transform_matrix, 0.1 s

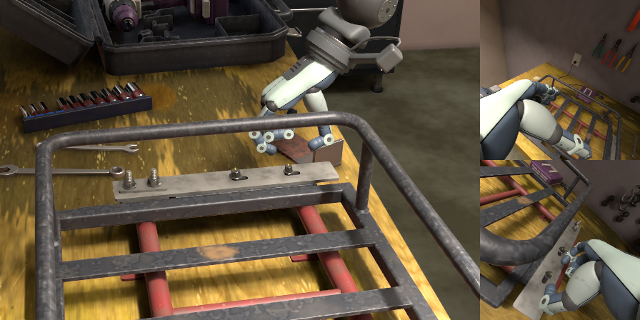R 517 -138 996, 4 20 -98, 91 -40 -4, 24, tips 14 14 91, 13 65 92, 5 37 62, -8 34 55. L 517 160 1351, 33 -78 -53, -86 -48 17, 81, tips 13 10 103, 18 -89 104, 3 -89 105, -11 -90 102. Camera 1046 505 1470, -50 -71 -50, -83 56 2
right matrix: 0.403 0.914 0.043 0.517 0.894 -0.403 0.196 -0.138 0.196 -0.041 -0.980 0.996; gripper: 0.024; thumb: 0.014 0.014 0.091; index: 0.013 0.065 0.092; middle: 0.005 0.037 0.062; ring: -0.008 0.034 0.055
left matrix: 0.383 -0.863 0.329 0.517 -0.399 -0.476 -0.784 0.160 0.833 0.170 -0.526 1.351; gripper: 0.081; thumb: 0.013 0.010 0.103; index: 0.018 -0.089 0.104; middle: 0.003 -0.089 0.105; ring: -0.011 -0.090 0.102

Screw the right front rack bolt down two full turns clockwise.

right matrix: 0.396 0.915 0.076 0.512 0.896 -0.403 0.185 -0.135 0.200 -0.005 -0.980 0.998; gripper: 0.039; thumb: 0.013 0.003 0.098; index: 0.012 0.076 0.099
left matrix: 0.382 -0.863 0.329 0.517 -0.399 -0.475 -0.784 0.160 0.834 0.169 -0.526 1.351
